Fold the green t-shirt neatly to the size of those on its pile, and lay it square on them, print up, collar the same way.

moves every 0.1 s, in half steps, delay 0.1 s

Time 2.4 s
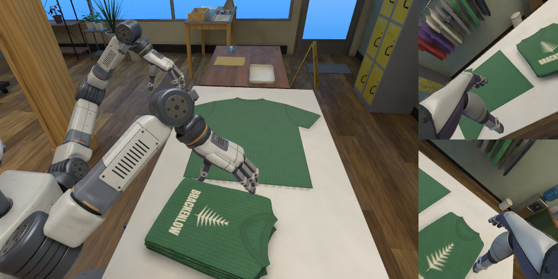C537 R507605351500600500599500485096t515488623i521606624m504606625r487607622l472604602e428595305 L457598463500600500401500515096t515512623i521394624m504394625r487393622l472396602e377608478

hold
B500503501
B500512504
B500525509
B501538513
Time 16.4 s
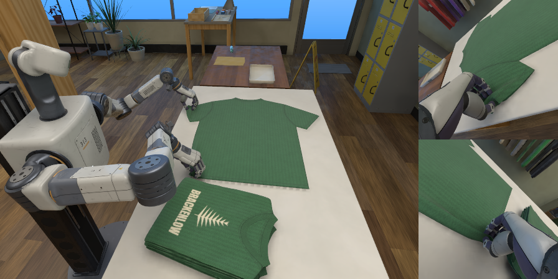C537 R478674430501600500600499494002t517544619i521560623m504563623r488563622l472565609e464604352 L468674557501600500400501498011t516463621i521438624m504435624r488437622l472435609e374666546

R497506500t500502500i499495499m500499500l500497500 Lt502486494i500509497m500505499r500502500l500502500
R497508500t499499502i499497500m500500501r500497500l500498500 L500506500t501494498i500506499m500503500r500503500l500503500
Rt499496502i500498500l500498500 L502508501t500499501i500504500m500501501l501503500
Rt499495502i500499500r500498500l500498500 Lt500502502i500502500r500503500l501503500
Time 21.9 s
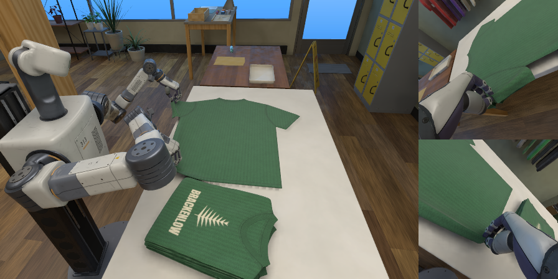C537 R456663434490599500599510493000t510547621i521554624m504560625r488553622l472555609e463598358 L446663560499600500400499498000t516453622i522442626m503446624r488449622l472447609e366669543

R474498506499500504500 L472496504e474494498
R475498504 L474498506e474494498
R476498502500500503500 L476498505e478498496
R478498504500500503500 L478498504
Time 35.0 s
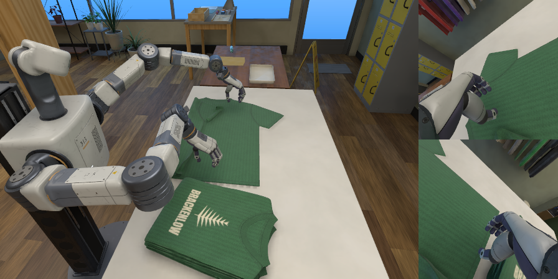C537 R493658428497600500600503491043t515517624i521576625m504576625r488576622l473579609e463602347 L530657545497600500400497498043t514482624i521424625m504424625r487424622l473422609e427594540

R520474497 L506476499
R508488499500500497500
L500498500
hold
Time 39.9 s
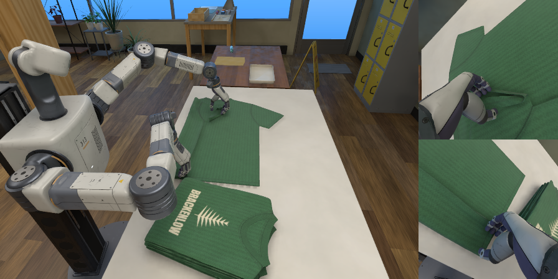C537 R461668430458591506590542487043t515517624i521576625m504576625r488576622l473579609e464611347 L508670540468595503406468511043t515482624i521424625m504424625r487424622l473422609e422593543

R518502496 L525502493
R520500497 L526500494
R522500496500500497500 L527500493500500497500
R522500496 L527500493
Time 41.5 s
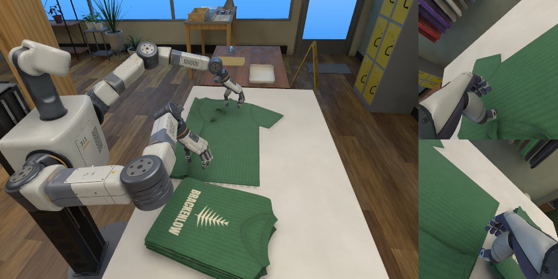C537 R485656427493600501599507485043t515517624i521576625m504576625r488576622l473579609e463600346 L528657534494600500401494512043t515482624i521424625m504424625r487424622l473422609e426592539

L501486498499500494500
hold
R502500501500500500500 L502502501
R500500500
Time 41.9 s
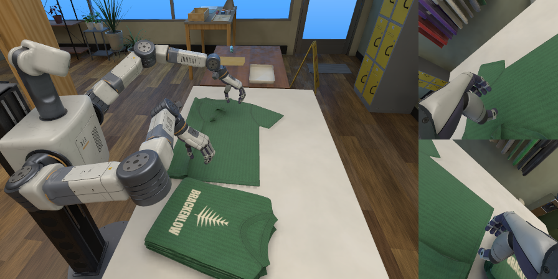C537 R487652426500600500599500485043t515517624i521576625m504576625r488576622l473579609e462597347 L529652534500600500401500511043t515482624i521424625m504424625r487424622l473422609e424591541

hold
R499500502 L495500504 B500501498
R499500504500498500500 L491500509500498500500 B500502494
R499500509500496500500 L485500514500496500500 B501504491
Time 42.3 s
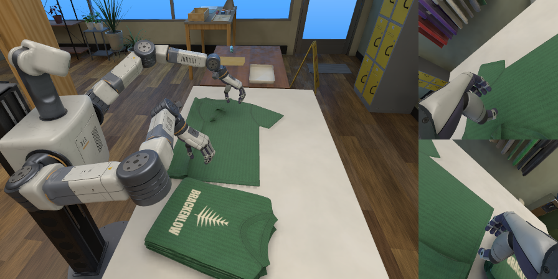C537 R487652426500600500599500485043t515517624i521576625m504576625r488576622l473579609e462597347 L529652534500600500401500512043t515482624i521424625m504424625r487424622l473422609e424591541

R497500510500494500500 L480500518500494500500 B501505489
R498502513500494500500 L475500521500494500500 B501506487
R495500516500494500500 L470500525500494500500 B501507484
R494500518500492500500 L466500527500492500500 B501508482
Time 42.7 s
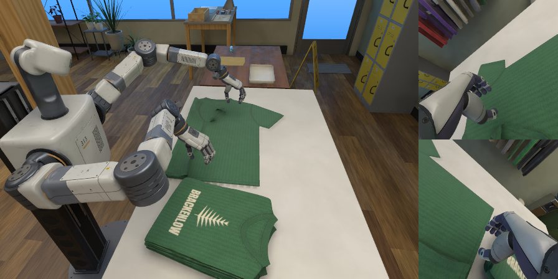C537 R487652426500600500599500485043t515517624i521576625m504576625r488576622l473579609e460597346 L529652534500600500401500511043t515482624i521424625m504424625r487424622l473422609e424590543

R496500519500492500500 L463500530500492500500 B501509481
R496500519500490500500 L461500533500490500500 B501509480
R496500519500490500500 L460500535500490500500 B501510478
R495500521500490500500 L457500535499490502500 B501510477
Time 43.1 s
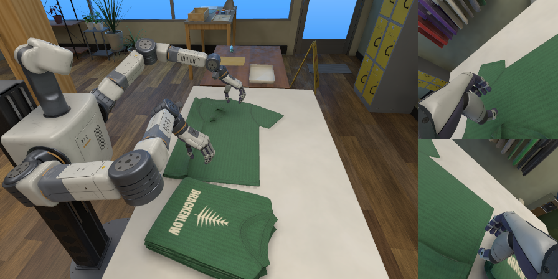C537 R487652426500600500599500485043t515517624i521576625m504576625r488576622l473579609e457597347 L529652534500600500401500511043t515482624i521424625m504424625r487424622l473422609e424590548

R496500522500490500500 L458500534499490502500 B501510476
R496500522500490500500 L457502535502490501500e456504523 B501511476
R498500520500490500500 L460500535502490501500 B500511477
R498500520500490500500 L460500535500490500500 B500510478
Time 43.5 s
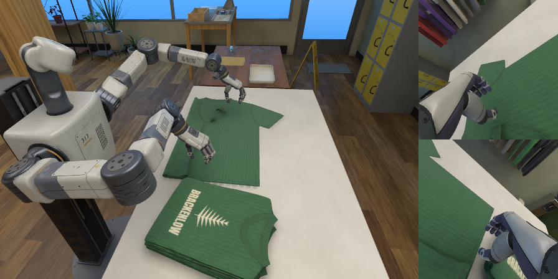C537 R487652426500600500599500485043t515517624i521576625m504576625r488576622l473579609e453597347 L529652534500600500401500511043t515482624i521424625m504424625r487424622l473422609e425591553

R498500520500490500500 L461500533500490500500 B500510478
R499500519500492500500 L464500529500492500500 B500509479
R498500516500492500500 L467500528500492500500 B500509481
R499500514500492500500 L471500526500492500500 B500508484
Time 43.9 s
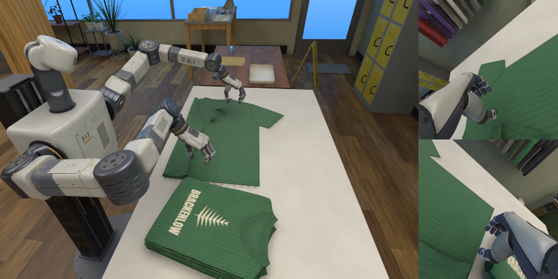C537 R487652426500600500599500485043t515517624i521576625m504576625r488576622l473579609e448598348 L529652534500600500401500511043t515482624i521424625m504424625r487424622l473422609e426595559

R499500512500494500500 L474500523500494500500 B499507485
R499500512500494500500 L480500518500496500500 B499505487
R499500509 L482500514500496500500 B500504490
R501500506501496498500 L490500510502496501500 B500503493
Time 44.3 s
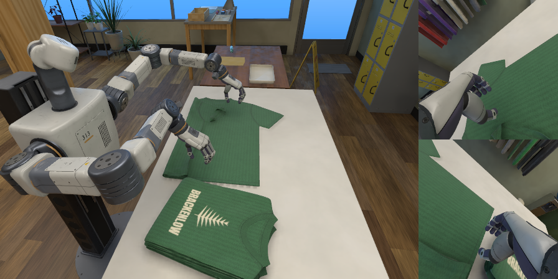C537 R487652426500600499599500485043t515517624i521576625m504576625r488576622l473579609e445598348 L528652534500600499401500512043t515482624i521424625m504424625r487424622l473422609e426602563

L493502507 B500502496
R499500502
hold
hold
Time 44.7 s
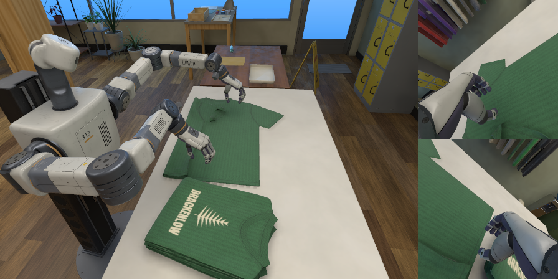C537 R487652426500600500599500485043t515517624i521576625m504576625r488576622l473579609e445598348 L528652534500600500401500511043t515482624i521424625m504424625r487424622l473422609e426604564

R500500500
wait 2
B500501498
B499506487
B498516470
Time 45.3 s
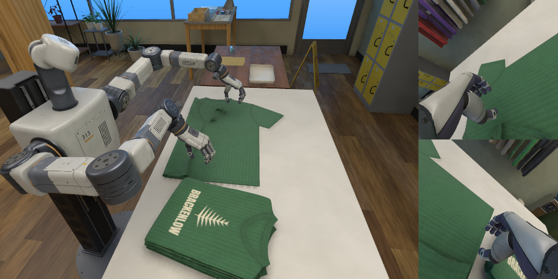C537 R487652426500600500599500485043t515517624i521576625m504576625r488576622l473579609e445598348 L529652534500600500401500512043t515482624i521424625m504424625r487424622l473422609e426604564

B497524455
B496527449
B496524454
B497516468
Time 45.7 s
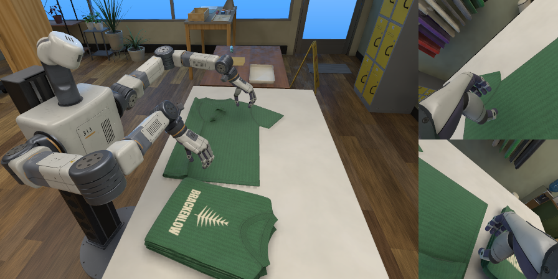C537 R486652421500600500597500474043t515517624i521576625m504576625r488576622l473579609e435598348 L540652524500600500403500523043t515482624i521424625m504424625r487424622l473422609e442604565

hold
hold
hold
hold
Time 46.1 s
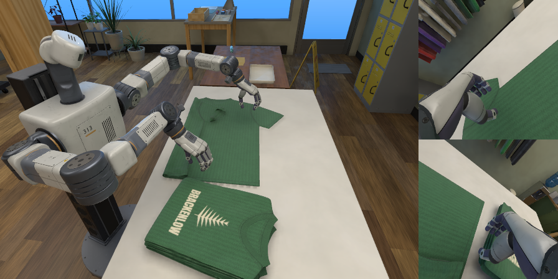C537 R486652418500600500595500468043t515517624i521576625m504576625r488576622l473579609e430598349 L545652518500600500404500528043t515482624i521424625m504424625r487424622l473422609e450604565

hold
hold
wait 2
L502500501
L503500507500498500500
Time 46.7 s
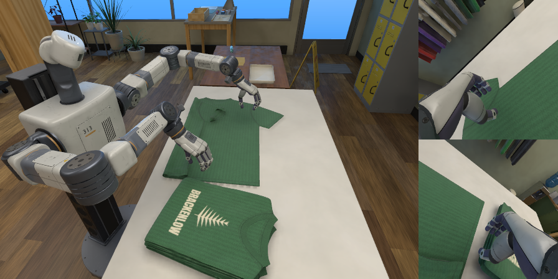C537 R486652418500600500595500468043t515517624i521576625m504576625r488576622l473579609e430598349 L545652518500600500404500528043t515482624i521424625m504424625r487424622l473422609e449604565

L507498517500496497500
L509494529498494496500
L512494541498492496500e493514507
L515496551498488496500
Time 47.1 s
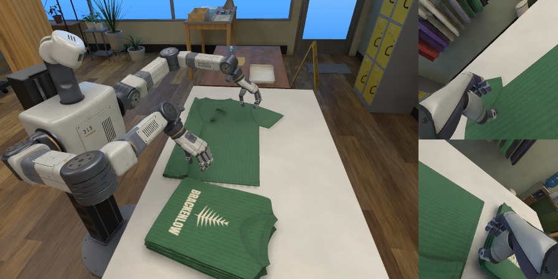C537 R486652418500600500595500469043t515517624i521576625m504576625r488576622l473579609e430598349 L546652521501600500403501526043t515482624i521424625m504424625r487424622l473422609e449606565

L519496559498486496500
L520500564496486495500
L521502570496484495500e491536509
L523508571495484496500e498538503
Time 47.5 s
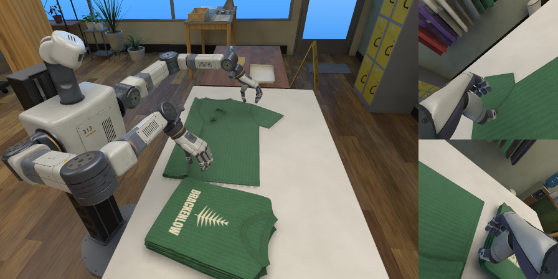C537 R486652418500600500595500468043t515517624i521576625m504576625r488576622l473579609e430598349 L550651532504600498402505517043t515482624i521424625m504424625r487424622l473422609e447611567

L523512571495482496500
L522524565496484499500e506550499
L525526558496484499500e512542494
L528528547494486501500e517542487
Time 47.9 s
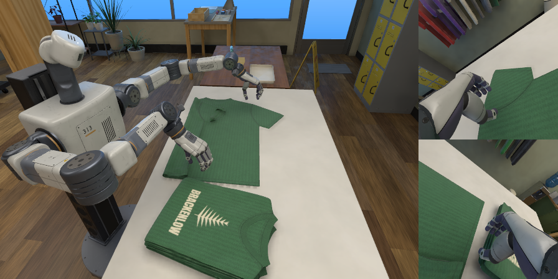C537 R486652418500600500595500468043t515517624i521576625m504576625r488576622l473579609e430598349 L555654547507600494400507505043t515482624i521424625m504424625r487424622l473422609e447621567

L527534537494488501500e526550482
L531534525496490502500e529544477
L535534513495492504500e537538470
L538528498e545530466
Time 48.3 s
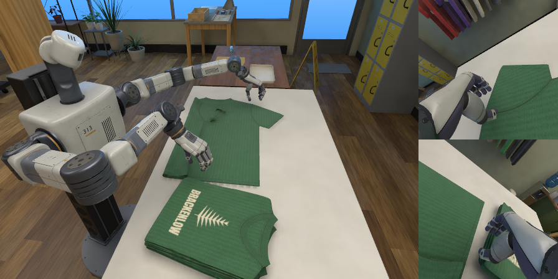C537 R486652419500600500595500468043t515517624i521576625m504576625r488576622l473579609e430598349 L560660553506599491400506496043t515482624i521424625m504424625r487424622l473422609e452629564

L541524485498498503500e547528460
L542516476499498504500e549518456
L542508469501500506500e551508453
L543498462504502505500e552496452
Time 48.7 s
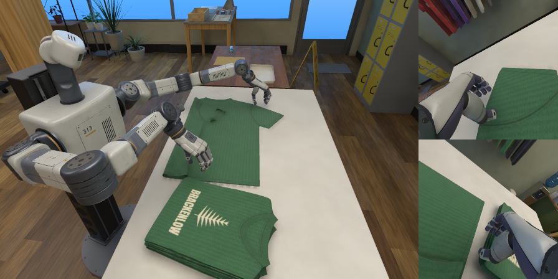C537 R486652418500600500595500468043t515517624i521576625m504576625r488576622l473579609e430598349 L568665550503599489400503495043t515482624i521424625m504424625r487424622l473422609e461635556

L541490458505504504500e550490452
L539480459506504502500e545488451
L537474460506504502500e541480453
L533470462506504502500e540476455
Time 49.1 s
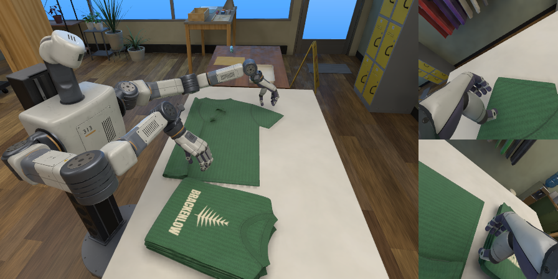C537 R486652418500600500595500468043t515517624i521576625m504576625r488576622l473579609e430598349 L575663543501600491400500497043t515482624i521424625m504424625r487424622l473422609e471633547

L529464464507504500500e530472462
L522464469507504500500
L519464474507504500500
L517466480506502499500
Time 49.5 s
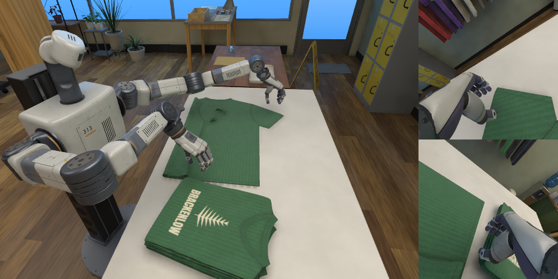C537 R486652418500600500595500468043t515517624i521576625m504576625r488576622l473579609e430598349 L581656537500600496400500500043t515482624i521424625m504424625r487424622l473422609e478628539

L515472483506502499500
L509478487
L506484492503500500500
hold
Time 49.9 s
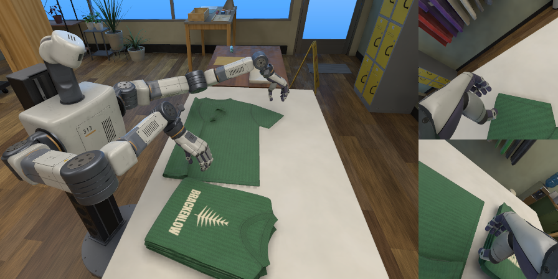C537 R486652418500600500595500468043t515517624i521576625m504576625r488576622l473579609e430598349 L584650533500600499400500501043t515482624i521424625m504424625r487424622l473422609e481625533

hold
hold
R516500502500498500500t500501500 L500506500
R530500502500496500500t500502500r500499500l500499500 L500510500500502500500t500499500i500501500m500501500r500501500
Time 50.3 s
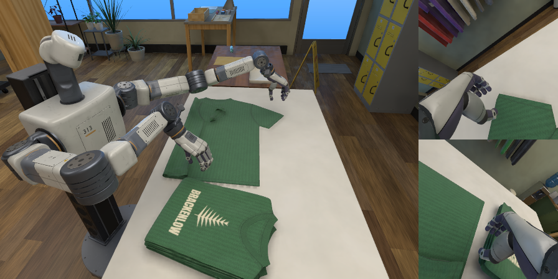C537 R486652418500600500595500469043t515517624i521576625m504576625r488576622l473579609e430598349 L584650533500600500400500501043t515482624i521424625m504424625r487424622l473422609e482624533

R545502503500496500500t500506500i500497500m500498500 L500516500
R552504503500496500500t500501500i500499500m501500500r500498500l500498500 L502518501l500501500
R556504504500494500500t500505500i500497500m500498500r500499500 L502520501
R559504503500494500500t500500499i499500500m501500500r500499500 L500520500500502500500i500501500r500501500l500502500
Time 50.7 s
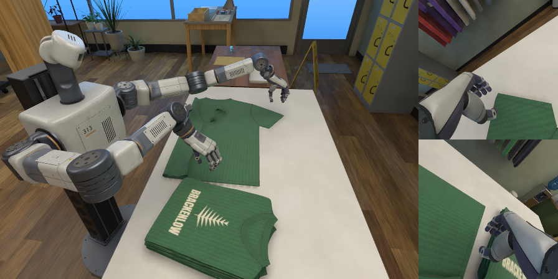C537 R495653419500600500596500471038t515521624i521574625m504575625r488575622l473577609e432599351 L584653533500600500400500502041t515482624i521425625m504425625r487425622l473422609e481625533

R563506501500494500500t500499500i500499500m500498500r500499500l500499500 L500522500t501495500i500503500m500501500
R565508503500494500500t500499500m499500500r500498500l500499500 L502524501500502500500t501500500i500501500m499500500r500502500l500502500
R566510501501494498500m500498500l500499500 L502526501500502500500t501493499i500504499m500502499e494508505
R566510501501494498500m500499500l500498500 L501526498t500501500i500501500m499500500e493506507
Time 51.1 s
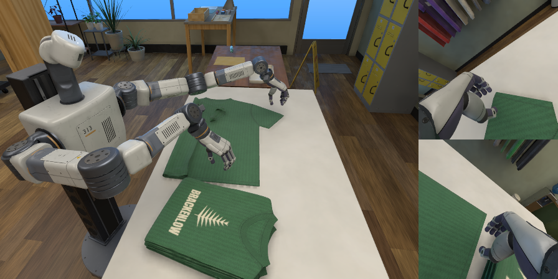C537 R507654420499600500597501476037t515521624i521573625m504574625r488573622l473576609e435601356 L585657533500600500400500503038t515479624i521427625m504425625r487426622l473424609e481627534

R563512499501494498500t500505500i500497500m500498500 L502526501500502500500t500495500i500503500m500501500r500501500l500501500
R561514497498494499500t500499500i499500500m500501500r500499500 L502524501t499501501i500500501m500502501r500501500l500501500
R558520495498494499500t500506499i500497500m500498500 L502526501500502500500t500495500i500502500m501501500r500501500
R555524496501494498500t500499500i500501500m501500500r500499500l500499500 L500524500498502499500t500501500i499500500r500501500l500501500
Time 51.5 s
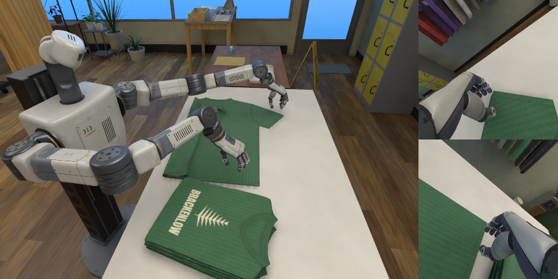C537 R518656420499600500598501479033t515524624i521571625m504573625r488573622l473574609e438605362 L585662533500600500400500504033t515476624i521429625m504427625r488427622l473425609e480629534

R550532496501496498500t500504500i500498500m500499500r500499500 L500524500m500502500r500501500l500501500
R548538495501496498500t500498500i501500500r500499500l500499500 L502522501500502500500t500502500r500501500l500502500
R542540496t500503500i500497500m500499500e513542529 L502520501r500501500l500501500
R540538497498496499500t500499500i500499500m499500500r500499500l500499500e508550526 L500518500500502500500t500499500i501501500r500501500l500501500
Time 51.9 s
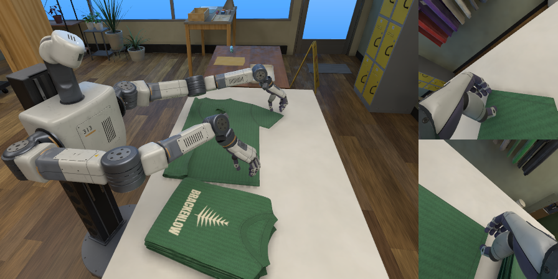C537 R530663419500600500599500483031t515525624i521570625m504572625r488571622l473573609e441610368 L585667533500600500400500506032t515477624i520430625m504429625r488428622l473427609e480631534

R532536496t500499500m500498500 L501516498m500501500
R527530497i500501500 L500512500
R516520499 L500510500
hold
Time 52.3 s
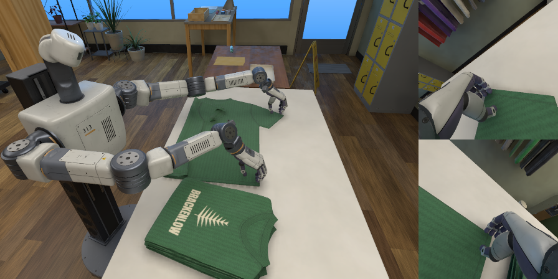C537 R536669418500600500599500484030t515524624i521570625m504570625r488570622l473573609e443618373 L585670533500600500400500506031t515476624i521431625m504430625r488429622l472427609e480631534

R501500498
hold
hold
hold
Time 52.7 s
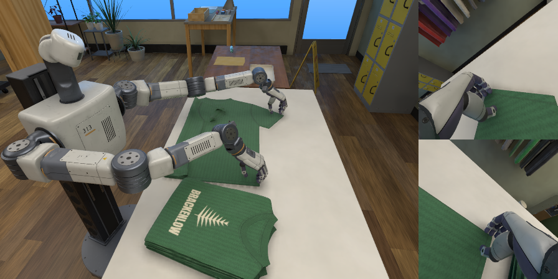C537 R536670418500600500599500484031t515524624i521570625m504570625r488570622l473573609e443619374 L585670533500600500400500506031t515476624i521431625m504430625r488429622l472427609e480632534

R500502500
R500508500 L500506500
R500516500 L500514500
R500518500 L500520500
R500516500 L500518500
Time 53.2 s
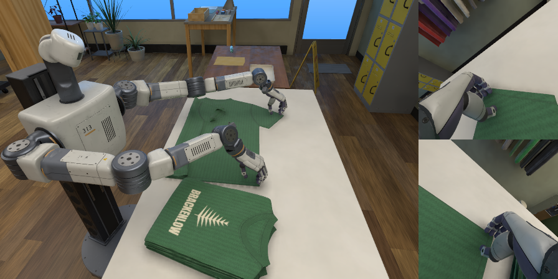C537 R536672418500600500599500484031t515524624i521570625m504570625r488570622l473573609e443619374 L585672533500600500400500506031t515476624i521431625m504430625r488429622l472427609e480632534

R500514500 L500514500
R500512500 L500510500
R500510500 L500510500
R500510500 Li500499500
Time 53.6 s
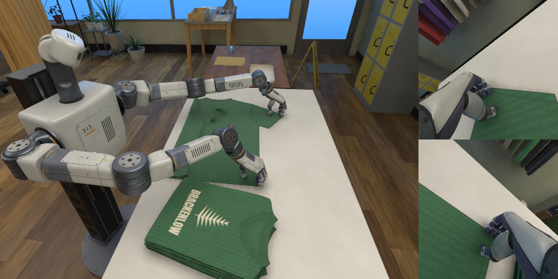C537 R536674418500600500599500484030t515524624i521570625m504570625r488570622l473573609e443621374 L585674533501600500400501506031t515476624i521431625m504430625r488429622l472427609e479633534

R500510500t500499501 L500510500
Lt500501500
Li499500500
L502512501
hold
Rt500497500
R502512501
Rt499497501
Rt499497501 Li501500500
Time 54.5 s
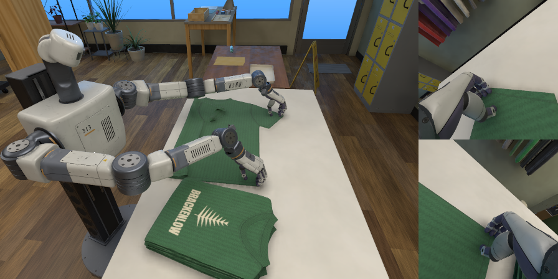C537 R536674418500600500599499484030t515525624i521570625m504570625r488570622l473573609e443621374 L585674533501600500400501506030t515476624i520430625m504430625r488429622l472427609e479634534

Rt500501500i500499500r500494500l500494500 Lt501498500i501501500m500501500r500506500l500506500
Rt501511497i500493498m500496499 Lt501488498i500506499m500503499
R502510501t502520494i500489497m500494498 L502510501t502479494i500511497m500506498
Rt502520494i500490497l500498500 Lt502478493i499511497m500506498r500503500l500502500
Rt502519493i499490498m500494499r500498500l500498500 Lt502483494i500509498m500506499r500503500l500503500
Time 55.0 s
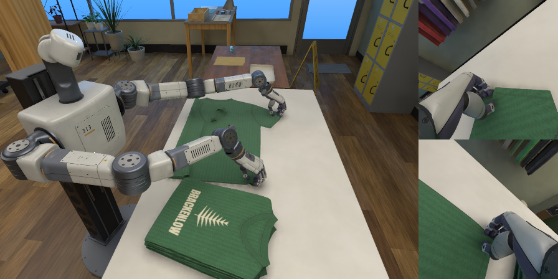C537 R536674418500600500599500484016t516534622i521564624m504566624r488565622l473567609e443621374 L585674533501600500400501506016t516466622i521436624m504433624r488435622l472433609e479634534

R500506500t500510497r500497500l500497500 L500508500t501494498r500503500
R500508500t500504499i500496499r500497500l500497500 Lt500501502i500502501m500502501r500503500l500504500
Rt500500501i500497500m500499501r500497500l500496500 Lt499506503i500500501m500500501r500503500l500503500
Rt499496502i500499500r500497500 Lt499507503i500499501r500504500l500504500
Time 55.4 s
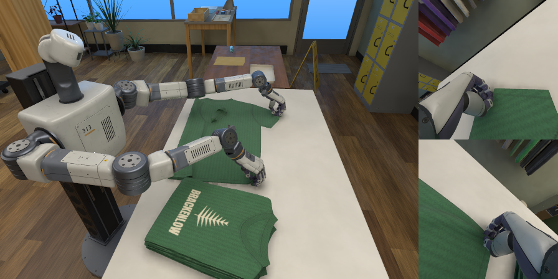C537 R536674418501600500599499484000t517545619i521559623m504561623r488561622l473564609e443621374 L585674533501600500400501506000t517454619i521443623m504439623r488439622l472437609e479634534

R500510500t499494503i500500501m500500501l500497500 L502510501t499507503i500498501m500500501l500503500
Rt499494503l500499500
Rt499493502i500502501m500501501r500501500l500501500 L500512500t499505502i500496502m500499502r500498500l500498500
Rt499490503i500503502m500501502r500504500l500504500 Lt499506502r500496500l500496500
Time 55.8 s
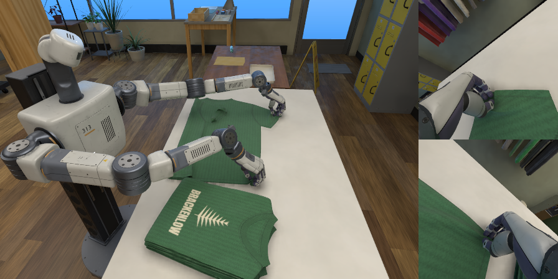C537 R536674418501600500599499484004t516541622i521559624m504561624r488559622l472561609e443621374 L585674533501600500400501506005t516461622i521443623m504440624r488442622l472440609e480634534

Rt498489503i500504502 L502512501t500507502i500495502m500498501r500496500l500496500
Rt499495502i500503501m500501501r500497500l500497500 L502512501t500502501i500497501m500499501r500503500l500503500
Rt500508498i500496498m500498499 Lt501495499i500501500m500501500
R502512501t501517494i500491497m500496498r500495500 L502512501t501490497i500503499m500502499
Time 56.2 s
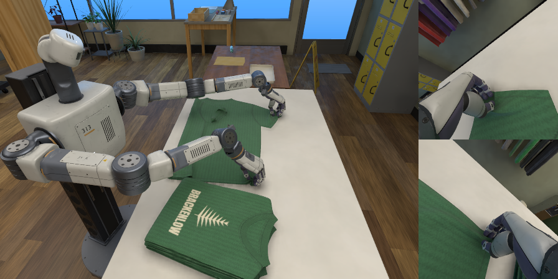C537 R536674418501600500599499484009t516536623i521561625m504561625r488560622l472562610e443621374 L585674533501600500400501506008t515464623i521441624m504440625r488441622l472439610e479634534

Rt501515495 Lr500502500
Rt502516493i500491497m500496499l500499500 Lt501489496i500505498m500503499l501501500
Rt503520490i500489496m500495498 Lt502484493i500508497m500504499
Rt504528484i499484493m500493497r500499500l500499500 Lt503477488i499513495m500506498
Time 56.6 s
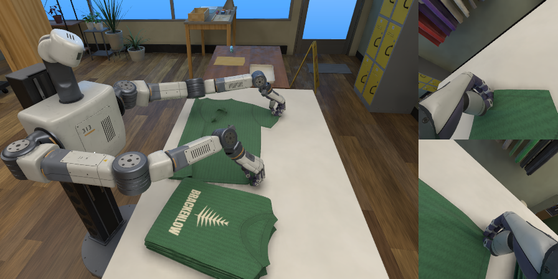C537 R536674418501600500599499484000t516543621i521557624m504558624r488557622l473559609e443621374 L585674533501600500400501506000t516454621i521444623m504443623r488444622l472441609e479634534

Rt504529483i499483492m501492497l500498500 Lt504475485i499516494m500507498r500501500l500501500
Rt504530482i499482492r500499500 Lt505475485i499517493m501506498r500502500l500502500
Rt505531482i499481492m501492497r500499500 Lt506476485i500518492m501506498l500502500
R502510501i497481492m500491497r500498500l500499500 Lt506475484i500519491m501507497r500502500l500502500
